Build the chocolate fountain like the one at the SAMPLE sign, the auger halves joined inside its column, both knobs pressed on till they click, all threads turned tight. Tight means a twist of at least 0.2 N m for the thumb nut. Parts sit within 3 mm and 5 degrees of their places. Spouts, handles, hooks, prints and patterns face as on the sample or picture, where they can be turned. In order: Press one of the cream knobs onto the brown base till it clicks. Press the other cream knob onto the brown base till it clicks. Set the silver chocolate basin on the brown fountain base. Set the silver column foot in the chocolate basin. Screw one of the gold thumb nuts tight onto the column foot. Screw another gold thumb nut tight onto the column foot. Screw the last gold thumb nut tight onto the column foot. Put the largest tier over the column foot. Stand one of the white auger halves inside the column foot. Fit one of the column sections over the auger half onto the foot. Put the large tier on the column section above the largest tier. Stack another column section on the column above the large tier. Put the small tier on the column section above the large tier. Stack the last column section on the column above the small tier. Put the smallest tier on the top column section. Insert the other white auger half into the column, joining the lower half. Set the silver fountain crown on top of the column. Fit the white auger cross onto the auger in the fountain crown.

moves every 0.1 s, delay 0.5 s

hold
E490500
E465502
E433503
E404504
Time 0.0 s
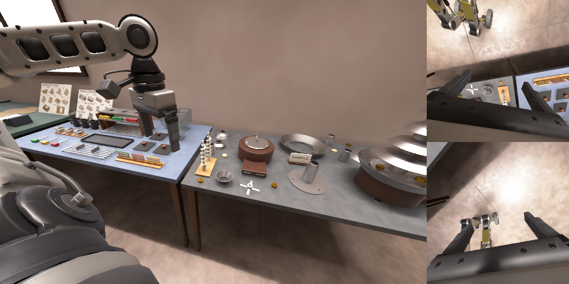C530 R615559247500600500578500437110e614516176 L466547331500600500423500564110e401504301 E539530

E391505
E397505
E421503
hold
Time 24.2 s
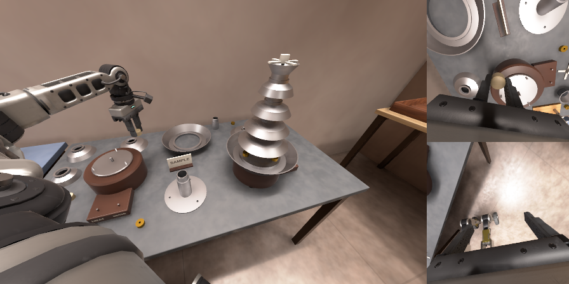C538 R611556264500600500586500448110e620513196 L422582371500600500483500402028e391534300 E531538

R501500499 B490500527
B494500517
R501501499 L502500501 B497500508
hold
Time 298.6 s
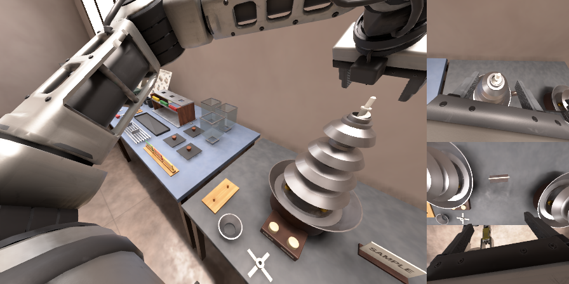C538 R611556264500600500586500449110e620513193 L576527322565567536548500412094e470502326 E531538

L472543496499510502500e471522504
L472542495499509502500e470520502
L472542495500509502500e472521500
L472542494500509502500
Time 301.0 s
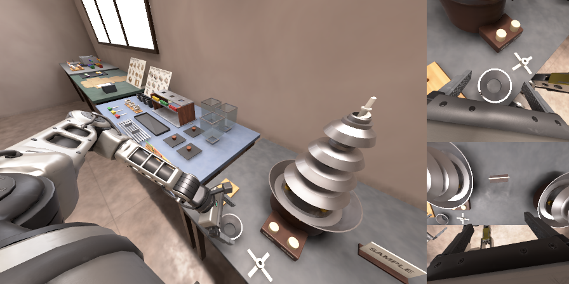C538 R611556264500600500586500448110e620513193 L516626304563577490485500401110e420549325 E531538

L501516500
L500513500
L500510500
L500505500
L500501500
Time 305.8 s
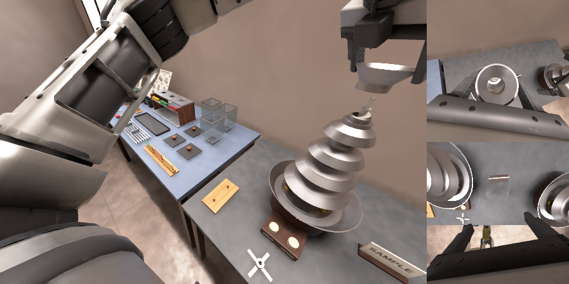C538 R611556264500600500586500448110e620513193 L582514323560577520533500405082e483498319 E531538

L500502500
L500512500
L501523500
L501529501
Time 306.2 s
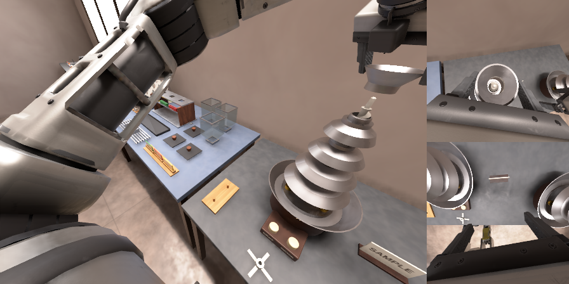C538 R611556264500600500586500449110e620513193 L586517326560577523536500407082e485499318 E531538

L500529500499500501500
L500522500
L500514500500500500500
L499510500
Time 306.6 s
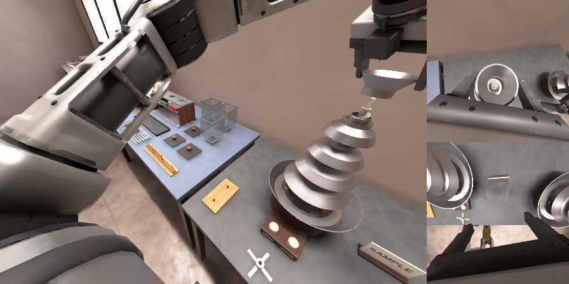C538 R611556264500600500586500448110e620513193 L586522325560577523536500407082e485501320 E531538

L499509500
L500505500
hold
hold
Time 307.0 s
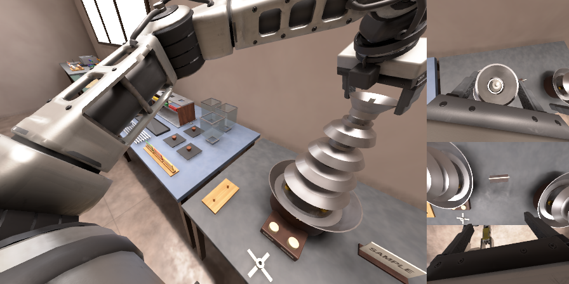C538 R611556264500600500586500448110e620513193 L587532326559577523536500407082e484505322 E531538

L500502500500500500523
hold
hold
hold
hold
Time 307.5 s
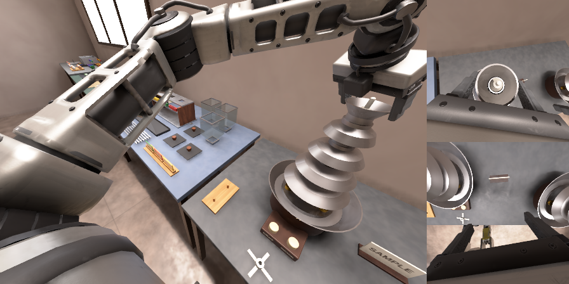C538 R611556264500600500586500448110e620513193 L586534326560577523536500407082e484506323 E531538

hold
L501488500
L500476499
L495471495500502500500
L487475492500505500460
L475492485500507500460e476494507
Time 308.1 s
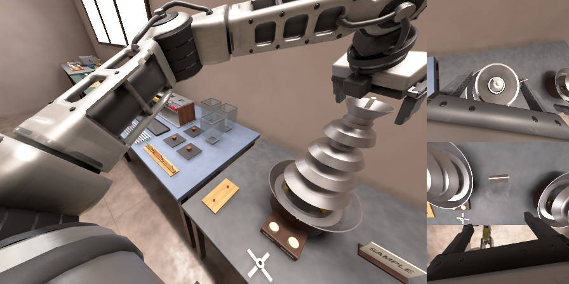C538 R611556264500600500586500448110e620513193 L586535326560577523536500407105e483506323 E531538

L466513478500508500460
L463525476500509500481
L465531476499508500500
L467534477499508501500
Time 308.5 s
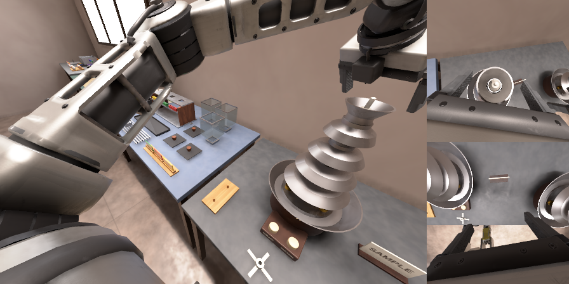C538 R611556264500600500586500448110e620513193 L585525324560577521534500406105e482502322 E531538

L468536477500508501500
L470537477500508500500
L472538477500509500500
L474539478500509500500e479518506
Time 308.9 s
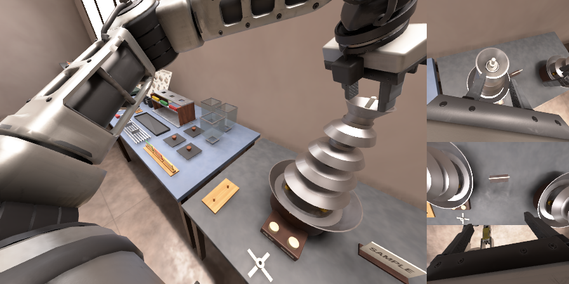C538 R611556264500600500586500449110e620513193 L569532314563577513521500402050e467505328 E531538

L476541479499509501500e484518504
L479543480499509501500e487521504
L481545481500509500500
L483546482500509500500
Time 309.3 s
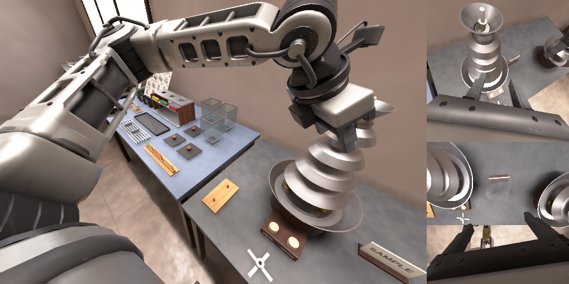C538 R611556264500600500586500449110e620513193 L557546305564577506510500400050e455513332 E531538

L485547483500509500500
L487548485500509500500e495529501
L489548486500509500500e495527500
L491549487500509500500
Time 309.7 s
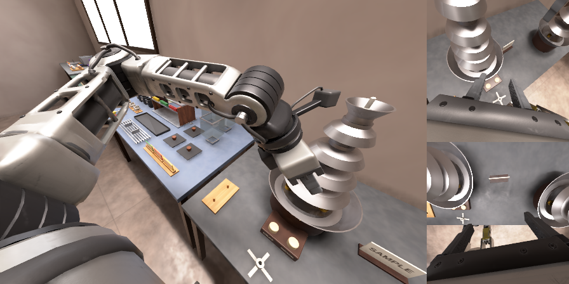C538 R611556264500600500586500448110e620513193 L546565295564577497496500400050e449523334 E531538

L492550488500508500500
L493550489500507500500
L495550490500507500500e503527495
L497550491500507500500
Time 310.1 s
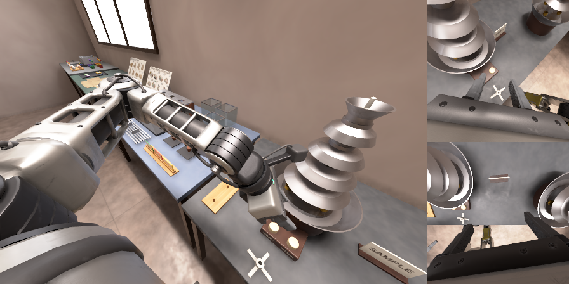C538 R611556264500600500586500448110e620513193 L540586288563577489482500402050e446536334 E531538

L499548492500507500500
L500540493500506501500
L502529495500504500500
L502515497
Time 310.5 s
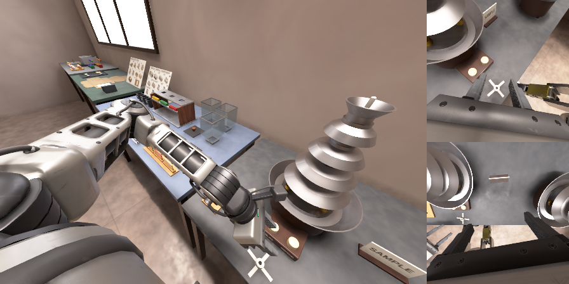C538 R611556264500600500586500448110e620513193 L537611282561577480469500405050e446550333 E531538

hold
hold
hold
L500500501
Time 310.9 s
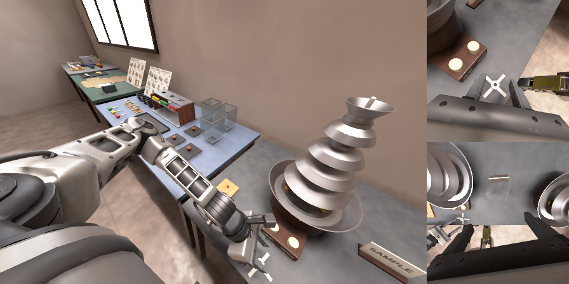C538 R611556264500600500586500449110e620513193 L537629279559577474460500408050e449559330 E531538

L500505501e505499500
L500513501e505503499
L501517501e503508497
L500517500e501510496
L500514500e501509496
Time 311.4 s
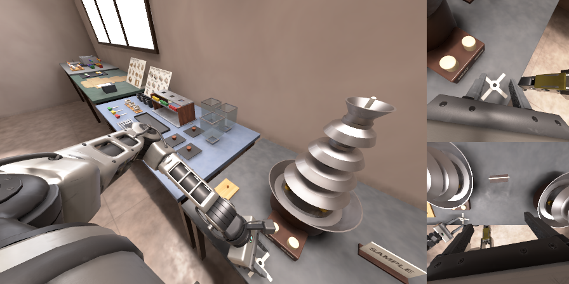C538 R611556264500600500586500448110e620513193 L537630279559576474460500408050e449560330 E531538

L500512500e501507497
L500507500e501504498
L499503500e500502499
Le500501499
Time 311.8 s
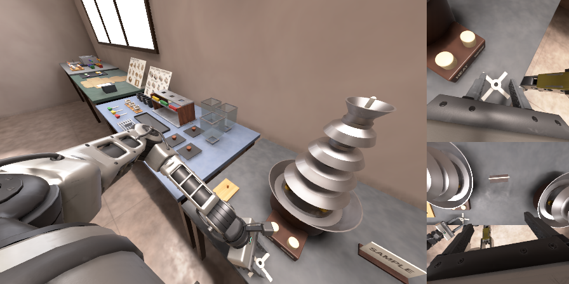C538 R611556264500600500586500448110e620513193 L537636279559576474460500408050e450563329 E531538

L500500501500500501460
L500500501500500500460
L500500500501500500465
hold
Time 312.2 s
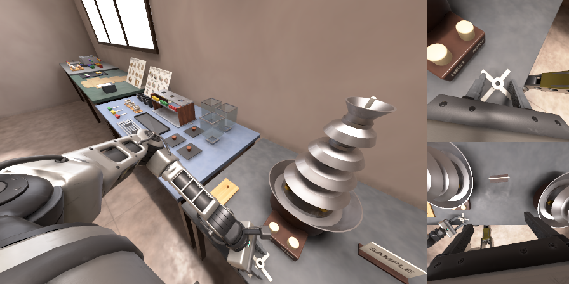C538 R611556264500600500586500448110e620513193 L537640279559576474460500408050e451565328 E531538

hold
hold
L500490500
L500477500
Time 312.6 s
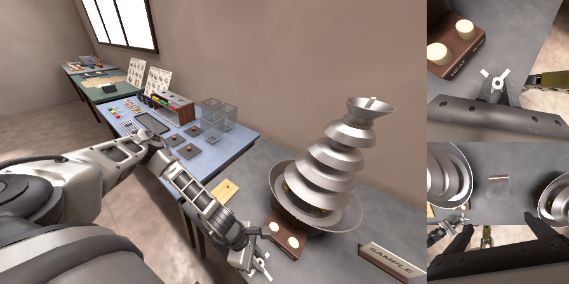C538 R611556264500600500586500449110e620513193 L537640279559577474460500408022e451565328 E531538

L500465501
L498457502499499500500
L497452504e495468509
L498450505500499500500e496464509
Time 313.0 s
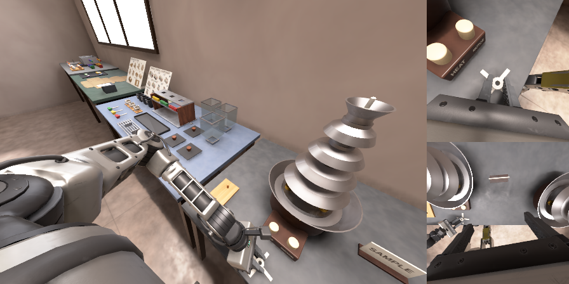C538 R611556264500600500586500449110e620513193 L537638279559577475460500408022e450564328 E531538

L499450506500499500500e495463507
L500450507500498500500e495462505
L502450508e495462503
Re500500500 L504450509500499500500e495461501
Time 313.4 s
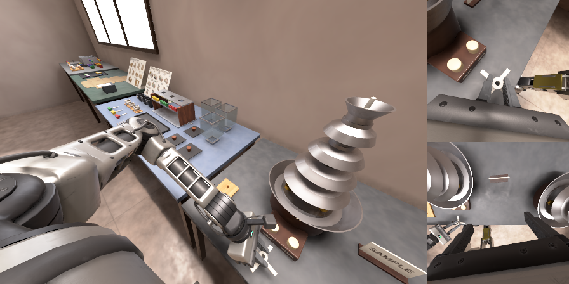C538 R611556264500600500586500448110e620513193 L536620280559577475461500408022e448553332 E531538

L506451510500499500500e495461499
L507451511
L509451512499499500500
L510452513499498500500
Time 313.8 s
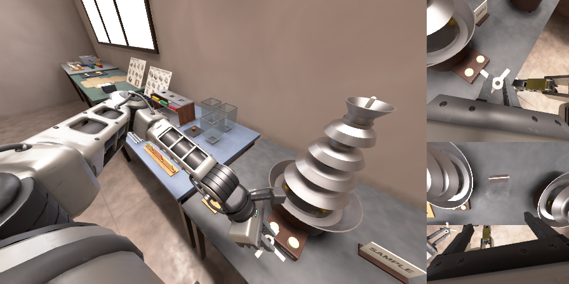C538 R611556264500600500586500449110e620513193 L536595284560577477464500407022e445536334 E531538

L513453514
L515454514500499500500
L516455515500498500500e507482496
L518456516e510482496
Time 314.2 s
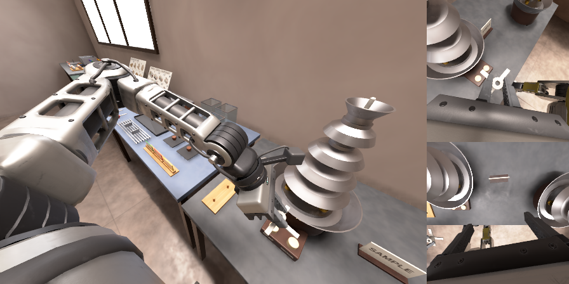C538 R611556264500600500586500448110e620513193 L539576288560577478465500406022e443521333 E531538

L521457517500499500500e514483496
L523458518500498500500
L524460519
L526462520500499499500
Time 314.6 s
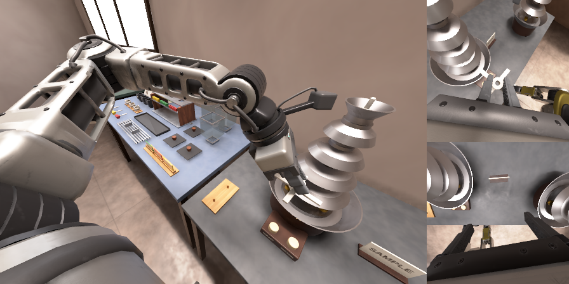C538 R611556264500600500586500448110e620513193 L545555295560577479467500406022e444512331 E531538

L529464522500498499500
L531466523
L534470524500498500500
L537475525
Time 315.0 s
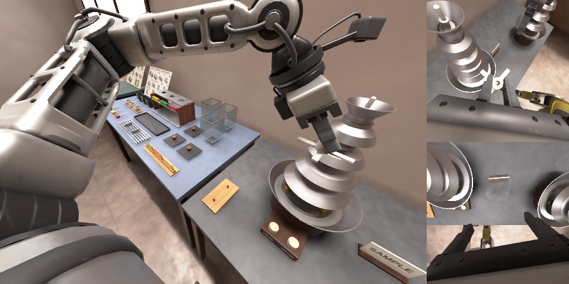C538 R611556264500600500586500448110e620513193 L555536303560577480469500405022e452505329 E531538

L539483526501497499500
L539493526
L529507520501497500500
L517516513
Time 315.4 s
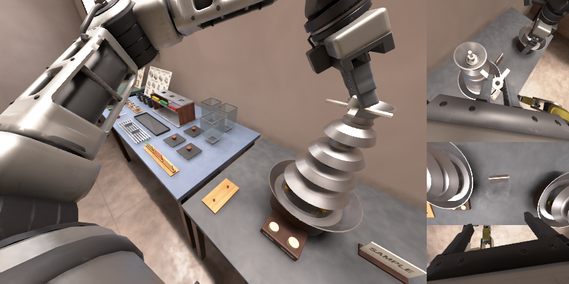C538 R611556264500600500586500448110e620513193 L569521313561577481471499404022e467501326 E531538

L507512507
L502504502
hold
hold
